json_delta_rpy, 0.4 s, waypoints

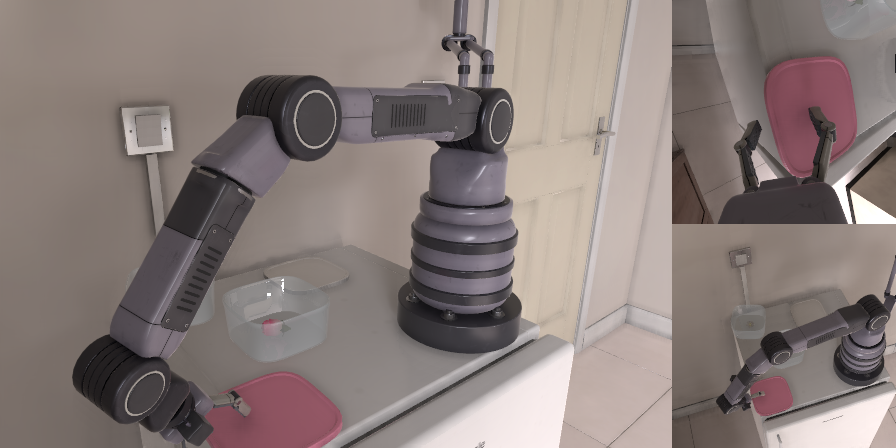R 304 325 860, -14 -60 -79, -59 -59 55, 62. Camera 98 778 1268, 13 -94 -30, -99 -14 -1

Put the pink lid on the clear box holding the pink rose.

{"arm": {"position": {"x": -4.3, "y": -1.0, "z": 6.7}, "rotation": {"roll": -1.2, "pitch": 0.9, "yaw": -0.5}, "grip": 0.18}}
